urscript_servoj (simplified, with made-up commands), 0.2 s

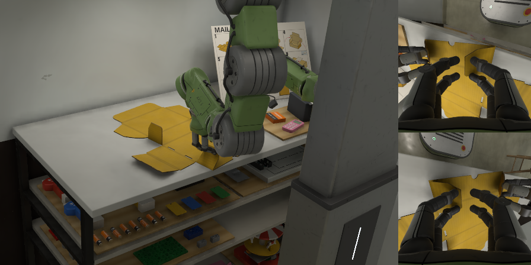R joints 7 -18 31 83 72 -129 -58, 385 -129 57, -8 44 -89, -17 88 45, 20, tips 18 -18 147, 18 18 147, -18 18 147, -18 -18 147. L joints -19 -27 29 93 54 -98 -31, 361 -4 57, 8 -45 -89, -17 88 -45, 18, tips 18 17 147, 18 -17 146, -18 -17 146, -18 17 146. Torso joints 819. Base. Camera -706 965 826, 68 -58 -45, -62 -78 8
right: servoj([0.1286, -0.3178, 0.5377, 1.4441, 1.2600, -2.2482, -1.0097])
right: rq_move(214)
right: set_thumb([0.018, -0.018, 0.147])
right: set_index([0.018, 0.018, 0.147])
right: set_middle([-0.018, 0.018, 0.147])
right: set_ring([-0.018, -0.018, 0.147])
left: servoj([-0.3325, -0.4652, 0.5032, 1.6266, 0.9351, -1.7190, -0.5362])
left: rq_move(218)
left: set_thumb([0.018, 0.017, 0.147])
left: set_index([0.018, -0.017, 0.146])
left: set_middle([-0.018, -0.017, 0.146])
left: set_ring([-0.018, 0.017, 0.146])
set_torso([0.819])
set_base([0.000, 0.000, 0.0000])

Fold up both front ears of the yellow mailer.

right: servoj([0.1942, -0.3223, 0.6024, 1.4265, 1.3408, -2.3710, -0.9676])
right: rq_move(212)
right: set_thumb([0.018, -0.019, 0.147])
left: servoj([-0.2608, -0.5214, 0.5481, 1.6846, 0.9930, -1.8185, -0.5377])
left: rq_move(217)
left: set_thumb([0.018, 0.017, 0.146])
left: set_index([0.018, -0.016, 0.146])
left: set_middle([-0.018, -0.016, 0.146])
left: set_ring([-0.018, 0.017, 0.147])
set_base([0.000, 0.000, -0.0001])
